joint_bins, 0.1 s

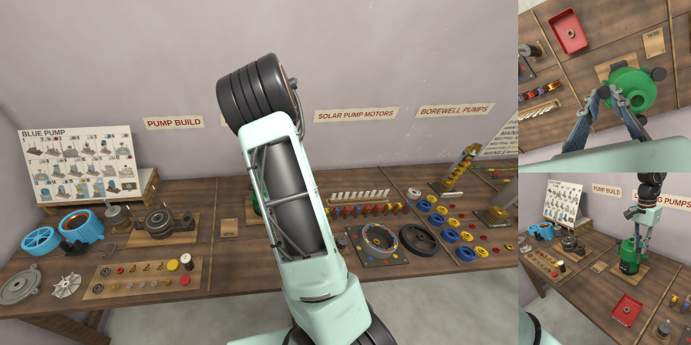R joints -19 42 -39 93 30 57 160, 558 -74 213, 0 0 -100, 18 98 0, 25. Torso joints 435. Base. Camera 3 119 779, 73 -14 -66, -19 -98 0

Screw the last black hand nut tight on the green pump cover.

128 128 128 128 128 128 129 71 128 128 128 128
